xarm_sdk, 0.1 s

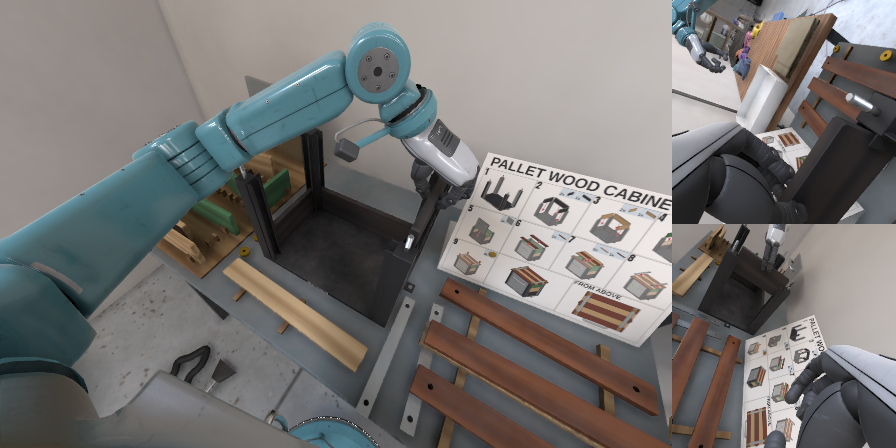R 399 -499 339, 0 0 -100, 64 76 0, 19, tips 17 23 106, 17 71 107, 6 44 74. L 508 -21 286, 33 -8 -94, 20 98 -1, 9, tips 15 -33 124, 23 -56 126, 6 -57 125. Base. Head 20 49. Camera 170 27 562, 62 23 -75, 35 -94 0
right.set_servo_cartesian([398.8, -499.4, 339.0, 179.9, 0.0, 139.9])
right.set_gripper_position(171)
right.move_thumb(16.5, 22.8, 106.3)
right.move_index(16.8, 70.7, 107.5)
right.move_middle(6.1, 43.6, 73.9)
left.set_servo_cartesian([508.3, -21.0, 286.4, -179.2, 19.7, 169.0])
left.set_gripper_position(77)
left.move_thumb(14.9, -33.0, 124.5)
left.move_index(23.4, -56.3, 126.0)
left.move_middle(6.1, -57.0, 125.5)
base.move(0.0, 0.0, 0.0)
head.move(20.2, 48.7)

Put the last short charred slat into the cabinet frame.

right.set_servo_cartesian([398.7, -499.4, 338.9, 179.9, 0.0, 139.9])
right.set_gripper_position(176)
right.move_thumb(16.5, 22.8, 106.2)
right.move_index(16.8, 70.9, 107.9)
right.move_middle(6.1, 43.6, 74.1)
left.set_servo_cartesian([508.2, -20.8, 237.9, -179.3, 19.7, 168.9])
left.set_gripper_position(0)
left.move_thumb(17.0, -51.6, 118.0)
left.move_index(21.2, -44.5, 121.6)
left.move_middle(5.6, -49.1, 122.0)
base.move(0.3, 0.0, 0.0)
head.move(20.1, 48.7)
